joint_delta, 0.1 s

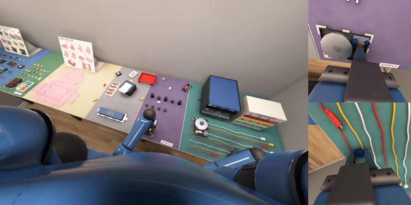R joints 65 -6 107 0 -101 -129, 214 -503 14, 0 0 -100, 90 -43 0, 30. L joints -28 -7 113 0 -105 17, 354 72 40, 1 0 -100, -18 -98 0, 0. Torso joints 731. Base. Camera 93 10 822, 52 7 -85, 14 -99 0

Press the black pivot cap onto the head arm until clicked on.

R495503500498497505490 L501500471502523499500 T498 B500500500
